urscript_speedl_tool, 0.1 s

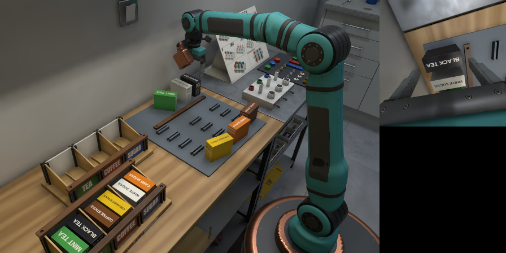R 41 661 1249, 0 100 0, 77 0 -64, 104. Camera 780, 3 62 79, 100 -5 0

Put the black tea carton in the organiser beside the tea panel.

speedl(in_tool([-0.003, 0.006, 0.100, 0.00, 0.00, 0.00]), a=5)
rq_move(14)
